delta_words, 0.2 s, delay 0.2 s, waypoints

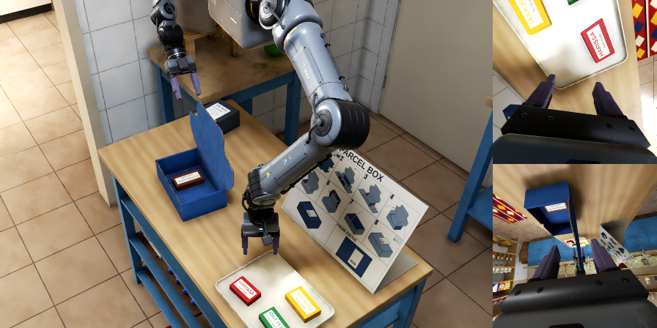R -198 1019 1546, 29 71 -64, 90 3 44, 60. L 36 1173 997, 1 100 0, -100 1 1, 72. Base. Camera 1282, 0 65 76, 100 0 0

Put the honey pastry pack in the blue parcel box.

R right 0 L right 82 down 5 near 85 ccw 22 B500500500
